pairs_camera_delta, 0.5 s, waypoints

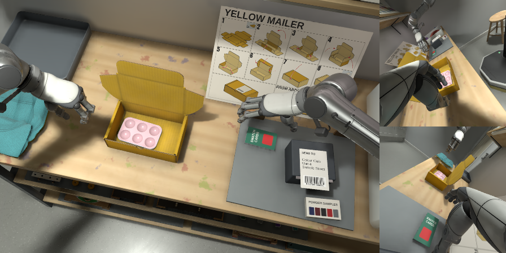R 218 -3 959, -3 44 90, -96 -26 10, 104, tips 7 -23 126, 25 126 126, 6 126 127, -11 127 122. L -306 -26 897, -2 44 90, -100 -6 0, 29, tips 15 -28 134, 26 -73 136, 7 -73 135, -10 -44 71. Base. Camera 969, 2 -44 -90

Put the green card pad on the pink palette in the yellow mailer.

R: position x=+1 y=+15 z=+30 rotation rx=+0.0 ry=+0.4 rz=-0.1 thumb thumb_x=+0 thumb_y=+0 thumb_z=+0 middle middle_x=+0 middle_y=+0 middle_z=+0 ring ring_x=+0 ring_y=+0 ring_z=+0 | L: position x=+0 y=+0 z=+0 grip=-1 thumb thumb_x=+0 thumb_y=+0 thumb_z=+0 ring ring_x=+0 ring_y=+0 ring_z=+0 | base forward=+0 left=+0 turn_left=+0.0
